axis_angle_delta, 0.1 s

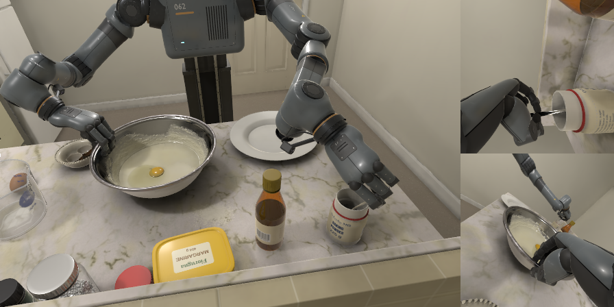R 500 -308 86, 6 20 -98, 31 92 21, 6, tips 17 40 123, 25 62 124, 6 64 124, -14 66 120. L 835 265 130, 27 70 -66, -96 18 -21, 0, tips 17 -34 108, 24 -51 109, 6 -45 66, -13 -41 59. Camera 1156 -31 519, -79 7 -61, 13 99 -6

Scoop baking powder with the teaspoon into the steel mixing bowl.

right position: 0.0 0.0 0.0; rotation: -0.96 0.26 0.09 0.2; gripper: 0.0; thumb: 0.1 0.6 -0.2; index: 0.0 -0.4 -0.1; middle: 0.0 -0.1 0.0; ring: 0.0 -0.1 0.0
left position: 0.2 1.2 0.6; rotation: -0.84 0.31 0.44 8.5; thumb: 0.2 -0.4 -0.2; index: 0.0 0.3 -0.2; middle: 0.0 0.0 -0.1; ring: 0.0 0.0 0.0
